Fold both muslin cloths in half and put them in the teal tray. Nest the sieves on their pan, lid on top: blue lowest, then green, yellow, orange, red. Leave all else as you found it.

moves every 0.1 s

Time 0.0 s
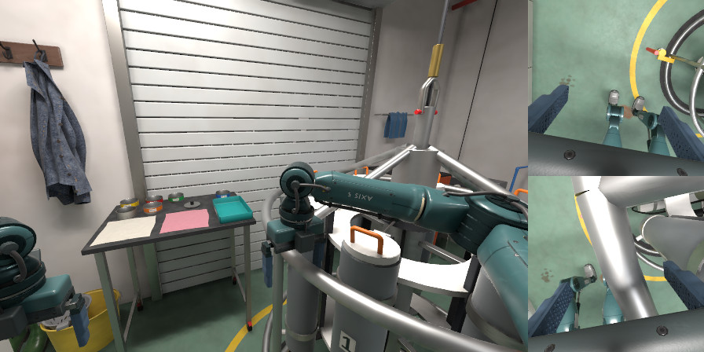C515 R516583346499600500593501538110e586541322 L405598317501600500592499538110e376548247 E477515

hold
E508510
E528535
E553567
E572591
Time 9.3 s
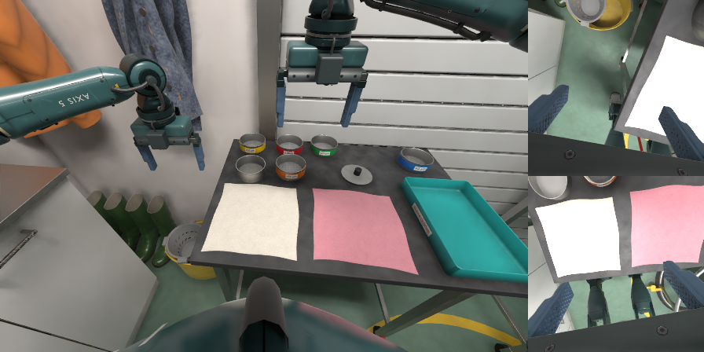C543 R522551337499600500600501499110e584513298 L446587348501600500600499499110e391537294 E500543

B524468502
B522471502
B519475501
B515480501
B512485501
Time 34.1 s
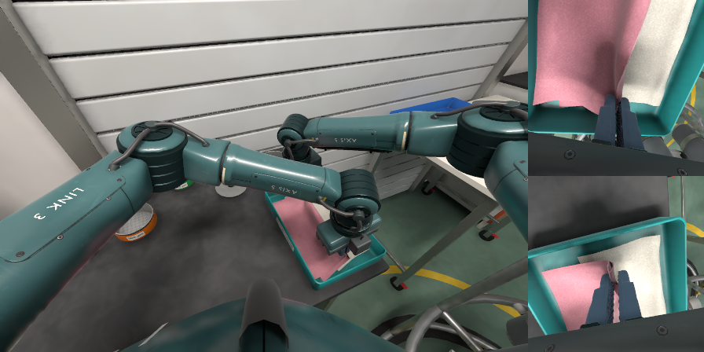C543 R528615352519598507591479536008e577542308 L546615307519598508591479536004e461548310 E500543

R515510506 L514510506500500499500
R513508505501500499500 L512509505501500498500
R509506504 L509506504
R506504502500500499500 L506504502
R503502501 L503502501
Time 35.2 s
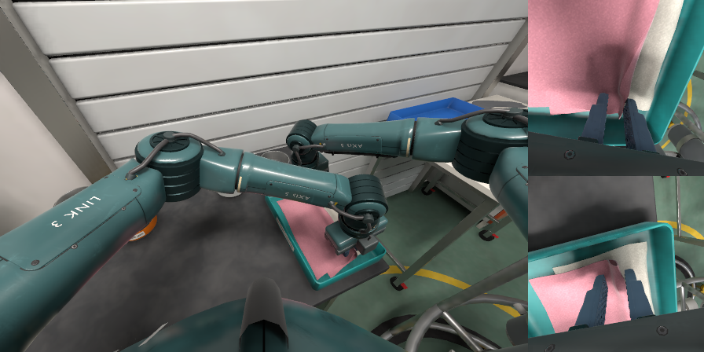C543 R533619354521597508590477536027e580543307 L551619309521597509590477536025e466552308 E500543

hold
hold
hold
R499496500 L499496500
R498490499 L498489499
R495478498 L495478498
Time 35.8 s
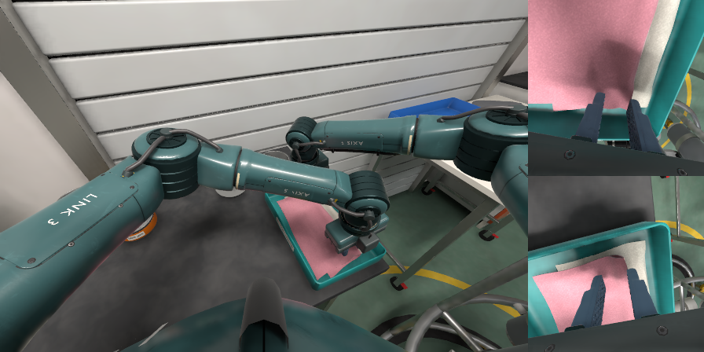C543 R533616354521597508590477536028e580542307 L551616309521597509591477536028e465550308 E500543

R491465498e498480500 L491466497
R487460499499500503500e499479499 L484463495
R484466501496500509500e500486499 L477470492499500501500
R483476504494501513500 L470481490498500503500
R483483506494500514500 L463488489498500504500
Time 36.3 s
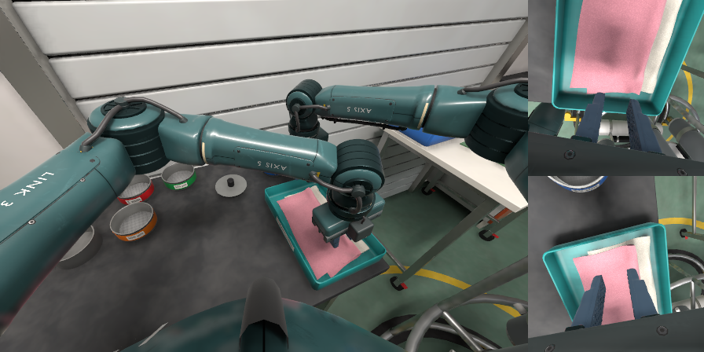C543 R525598354507600503593492537028e580535307 L538600305519598507591480536028e456541311 E500543

R487490505496500511500 L455494486497500505500
L449496484497500507500
R499500500499500501540 L446496483497500507540
R500500499500500500540 L444496483497500507540
R500500500500500500540 L446497484497500507540
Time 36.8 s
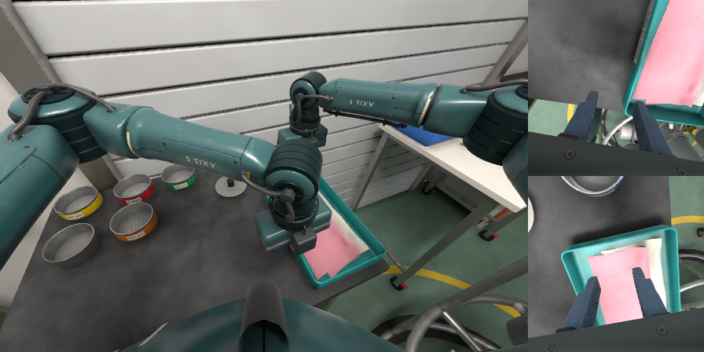C543 R523596355500600500593500537045e580535307 L510598297508600503593491537048e435537312 E500543

R500500500500500500540 L450497484497500507540
R500501500500500500540 L459498487497500506540e470493494
R500500500500500500540 L471498491498500505540
R501500500500500500540 L484499495498500503540
R501500500500500500534
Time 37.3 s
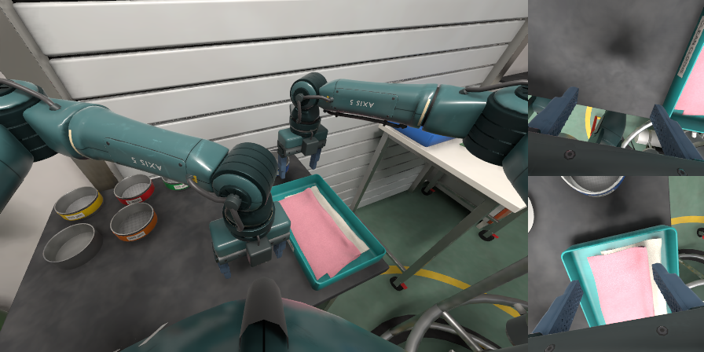C543 R523597355500600500593500537090e580536307 L494597292500600500593500537093e422534309 E500543

hold
L500501500
hold
hold
B501501506
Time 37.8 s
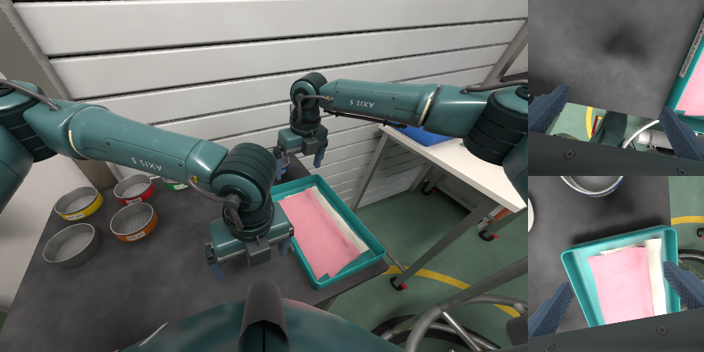C543 R523597355500600500593500537110e580536307 L494597292500600500593500537110e422535309 E500543

B502503518
B504506532
B506508545
B508509556
B509511565
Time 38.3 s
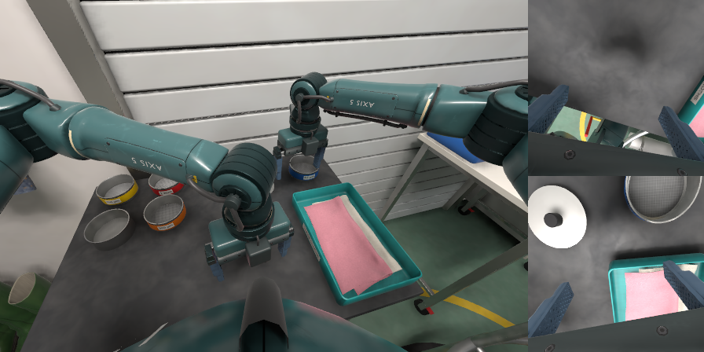C543 R523597355500600500593500537110e583536305 L494597292500600500593500537110e424535311 E500543

B509512571
R499500500 B509513574
B509513573
B509512568
B508510562
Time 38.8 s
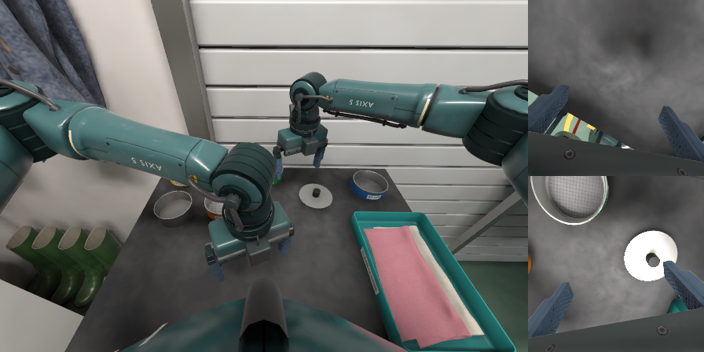C543 R523597355500600500593500537110e583536305 L494597292500600500593500537110e424535310 E500543

B507508554
B505507542
B504505528
B502502513
hold
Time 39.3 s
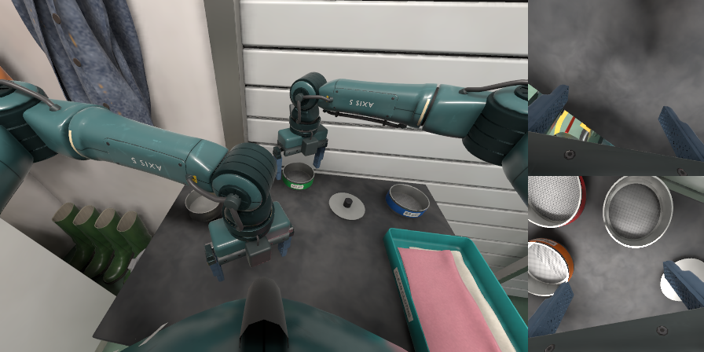C543 R523597355500600500593500537110e580536307 L494597292500600499593500537110e422535309 E500543

hold
hold
hold
hold
hold
R509501499501501500500 L494499502
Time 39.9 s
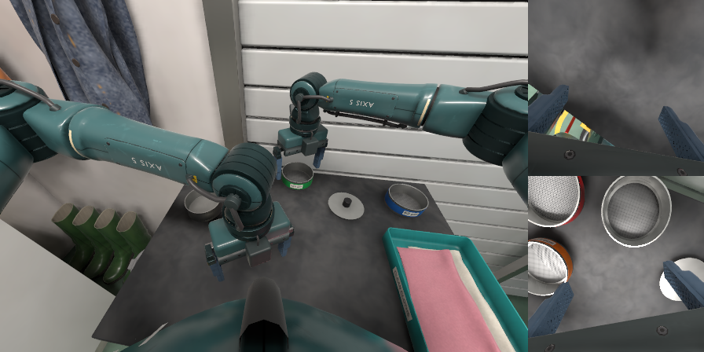C543 R523597355500600500593500537110e580536307 L494597292500600500593500537110e422535309 E500543

R521503497502503500500 L486498504500501500500
R536505496503505501500 L476497507501503500500
R547506494504506501500 L466495510501504500500
R554507493504507501500 L455494513502505501500
R554507493504508501500 L449493516502505501500
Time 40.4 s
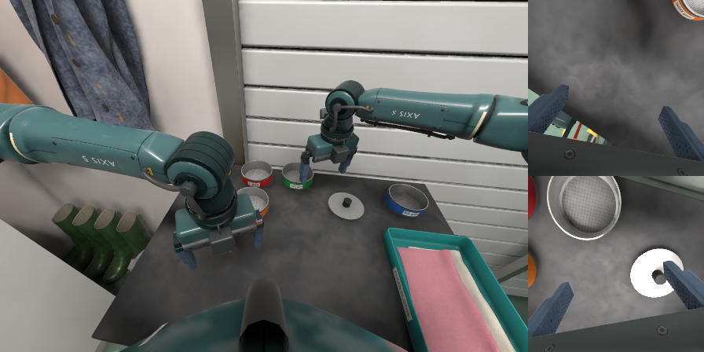C543 R543599353499600506596499528110e598537298 L479595296500600501595500531110e404534302 E500543

R555507493504508501500 L446493517502506501500
R555507494505507501500 L446493516501506501500
R556507494505507501500 L446493516501505501500
R555507493504508500500e529501467 L447493516502505501500e463500455
R555507493504508500500 L446493516502506501500
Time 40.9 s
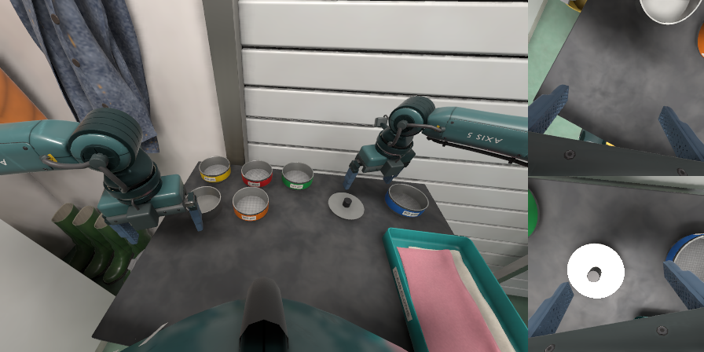C543 R573604349499599515599499514110e618539281 L450591306500600505598499521110e379535280 E500543

R555506494504507501500 L446493516502506501500
R555507493504507501500 L446493517502506501500
R552507494505507500500 L447493517502506501500
R540506495504506500500 L447493516502505501500
R528504497502504500500 L446493516502505501500
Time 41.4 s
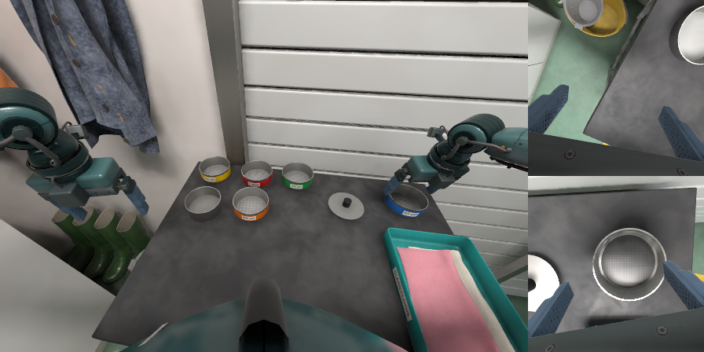C543 R600607345500597524600500501110e628542264 L421587315500600508599499511110e367538258 E500543

R513501499 L446493517502506501500
R504500500 L448493517502506501500
L453494514501505501500
L460495512501504501500
L472496509501503501500
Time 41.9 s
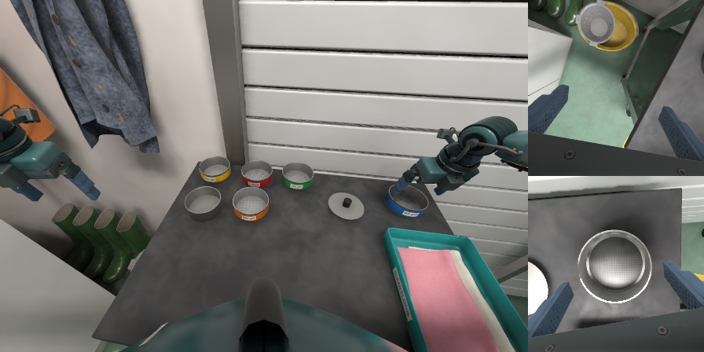C543 R604607345500597524600500499110e628542262 L395584323501599511600499501110e365540249 E500543

L483498506501502501500
L492499503
L497500501
hold
hold
hold
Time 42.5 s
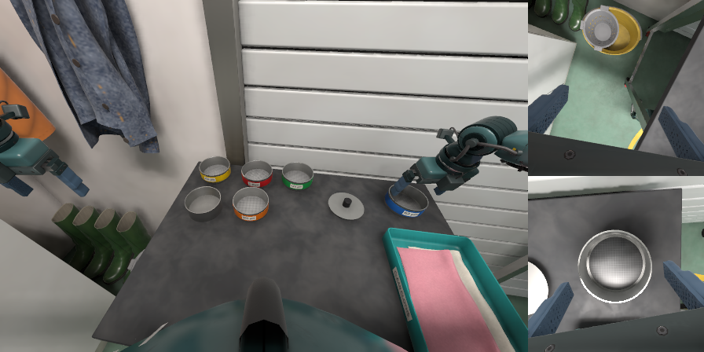C543 R604607345500597524600500499110e628542262 L390583324500599512600500499110e365540248 E500543

hold
R499504501
R499509502
R499516503
R500520504
R500521505
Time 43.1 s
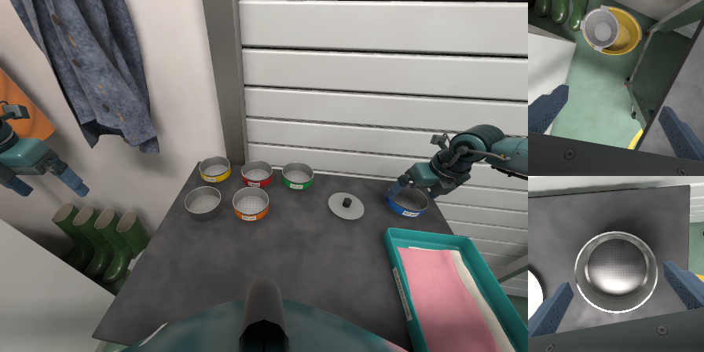C543 R604613347500597524600500499110e627543264 L390583324500599512600500499110e365540248 E500543

R499519504
R500514503
R500509502
hold
hold
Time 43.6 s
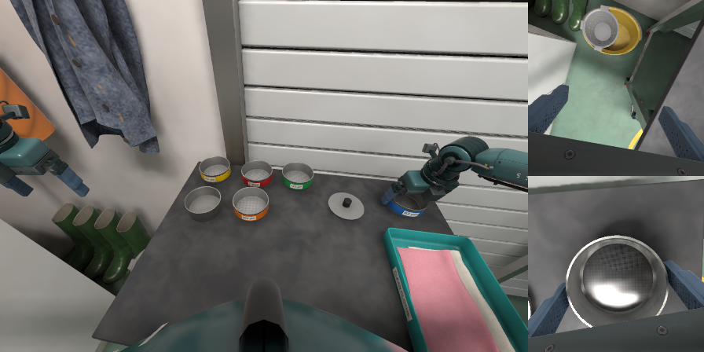C543 R603620348500597524600500499110e626545267 L390583324500599512600500499110e365540248 E500543

R500500500500500500460
R500500500500500500460
R500500500500500500460
R500500500500500500460
R500499500500500500490
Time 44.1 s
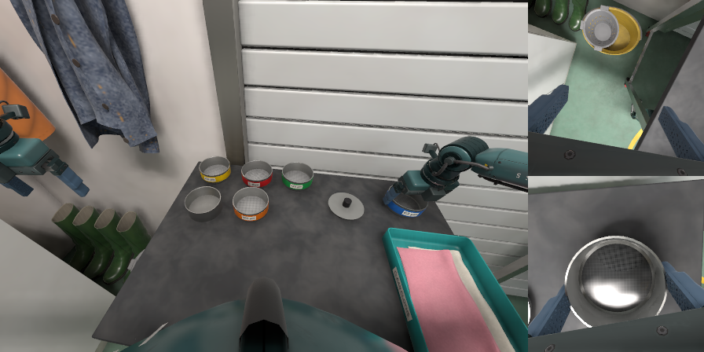C543 R603620348500597524600500499100e626545267 L390583324500599512600500499110e365540248 E500543

R500493500500500500490
R499484501500500500490e501493499
R497472501e502490497
R491463500e500489497
R474468500500499500500e498491504
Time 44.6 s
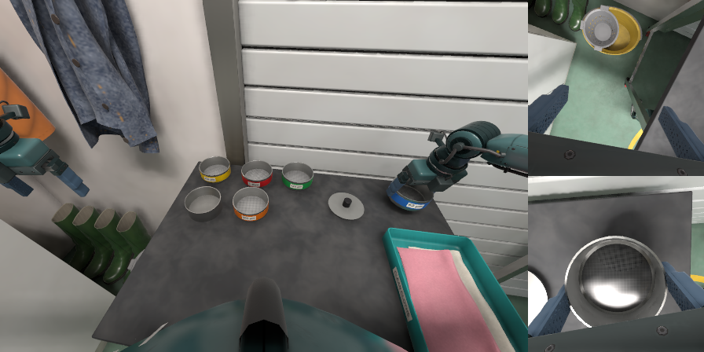C543 R602609348500597524600500499100e627542266 L390583324500599512600500499110e365540248 E500543

R456479500500498500500e493494514
R446490500500496500500e490495519
R443496500500494500500e486495524
R443499499500494500500
R443499499500494501500
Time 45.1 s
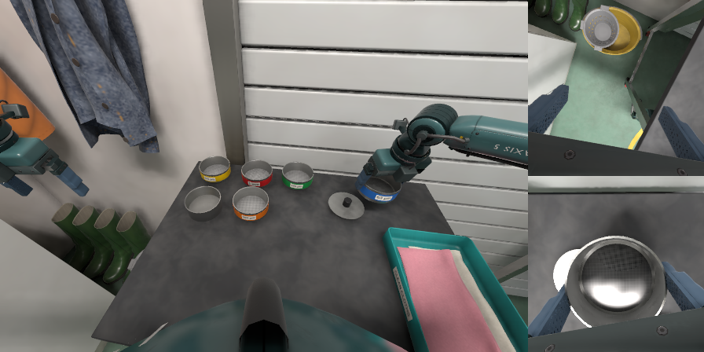C543 R574603348499597524600499507100e621539277 L390583324500599512600500499110e365540248 E500543

R443499500500494501500
R443500499500494501500
R443500499500494500500
R444499499500494500500e470496528
R444498500500494500500
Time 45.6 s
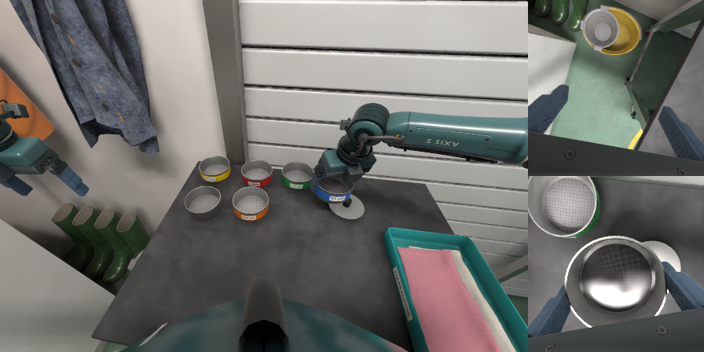C543 R543603348496597523598500518100e606538293 L390583324500599512600500499110e365540248 E500543

R444498500501494500500
R443499499501494501500
R444499499500494501500
R443499499500493500500
R443499499500494500500
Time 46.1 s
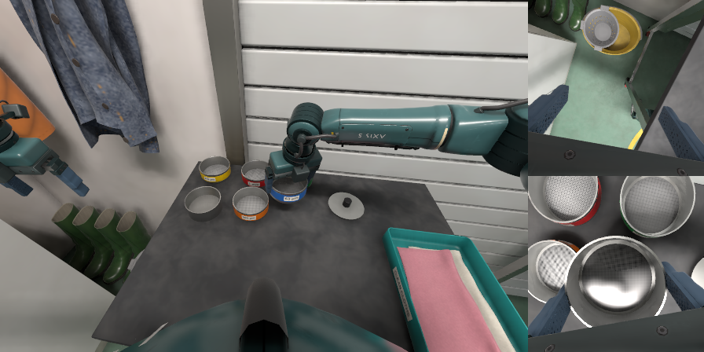C543 R512603348493597523596500530100e584539306 L390583324500599512600500499110e365540248 E500543

R444499499500494501500
R444499499501494501500
R444499499501494500500
R443499499500494500500
R443499499500494500500
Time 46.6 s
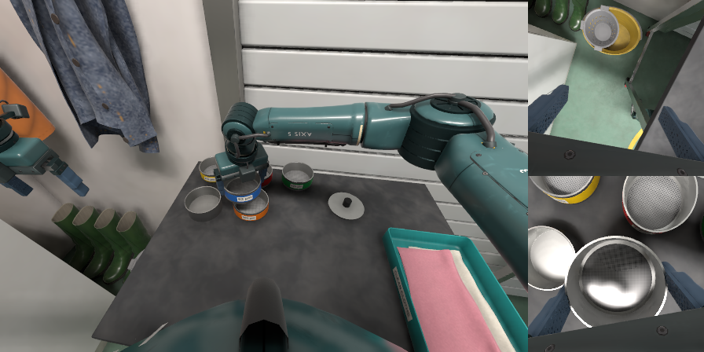C543 R482603347491597522592500540100e557540311 L390583324500599512600500499110e365540248 E500543

R444499500501494501500
R449498500501494501500
R456498500501495500500
R468499500501497500500
R480500500500498501500
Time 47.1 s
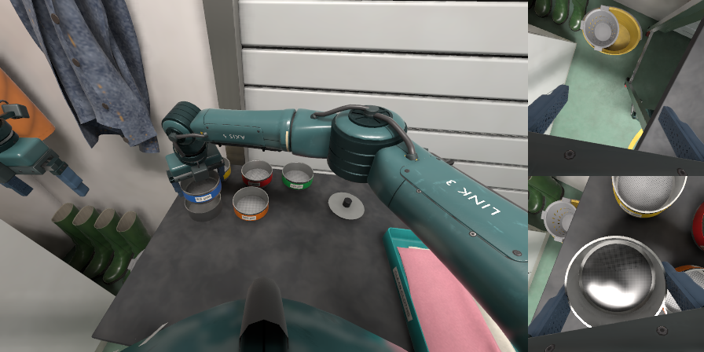C543 R456602347489597521588500548100e532543307 L390583324500599512600500499110e365540248 E500543

R491499501500499501500
hold
hold
R501500500
R501501500
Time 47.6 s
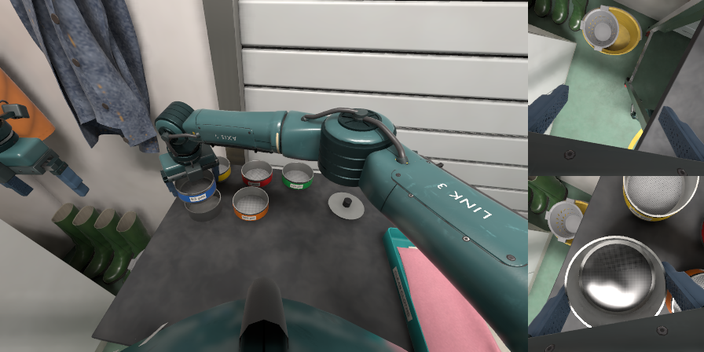C543 R454602347488597521587500549100e529543306 L390583324500599512600500499110e365540248 E500543

R502504499498500499500
R504509499496500497500
R505514498496500497500
R504516498496500497500
R503515499497500498500
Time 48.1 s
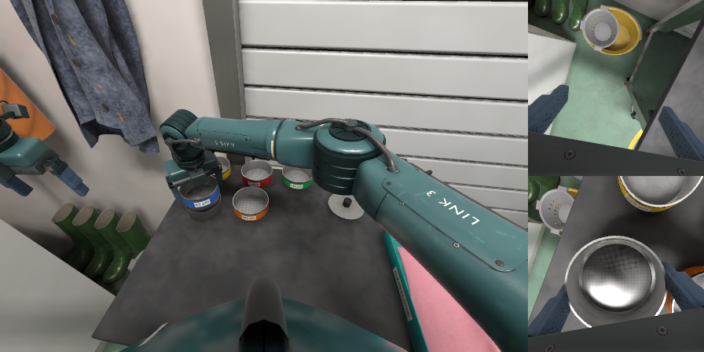C543 R456609347492599514587500549100e527546306 L390583324500599512600500499110e365540248 E500543

R501512499
R500508500
R500505500
hold
hold
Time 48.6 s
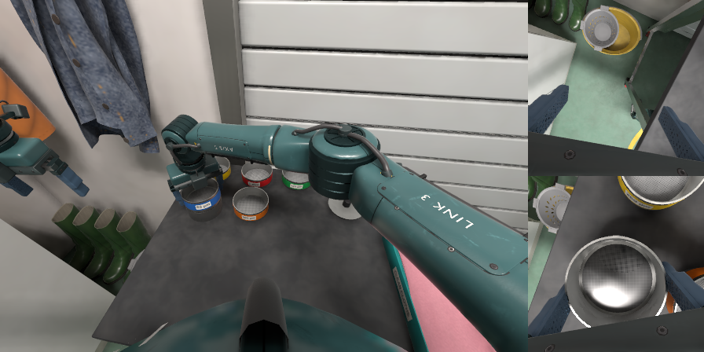C543 R456611347493599514587499549100e526548305 L390583324500599512600500499110e365540248 E500543

R500505499500500500510
hold
R500503500
hold
R500497500
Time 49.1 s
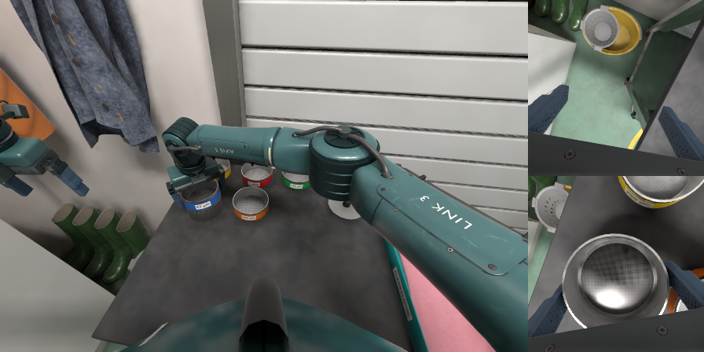C543 R456612347493599514587499549110e526548305 L390583324500599512600500499110e365540248 E500543

R500492500
R500484500
R500475501
R503469502
R508466503
